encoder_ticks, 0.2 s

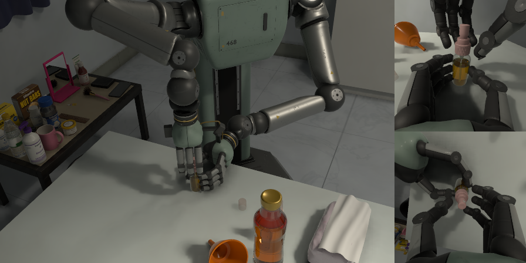R joints -46 130 44 115 -70 20 162, 480 -318 809, 0 0 -100, 96 -26 0, 36, tips 0 -23 144, 23 30 146, 0 30 146, -23 12 144. L joints 39 5 -88 96 24 -29 124, 482 -303 756, 60 -79 -12, -80 -60 -1, 26, tips 0 23 145, 23 -21 146, 0 -21 146, -23 -21 146. Torso joints 529. Camera 1321 -527 1551, -78 22 -59, 31 95 -6
1529,3524,2546,3351,1251,2276,3891,36,0,-23,144,23,30,146,0,30,146,-23,12,144,2489,2103,1052,3141,2322,1720,3454,26,0,23,145,23,-21,146,0,-21,146,-23,-21,146,529

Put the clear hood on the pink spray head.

1528,3525,2547,3351,1251,2276,3892,45,0,-28,144,23,32,146,0,33,146,-23,25,146,2488,2103,1052,3142,2324,1720,3453,11,0,-5,133,23,-4,140,0,-6,140,-23,-5,141,529
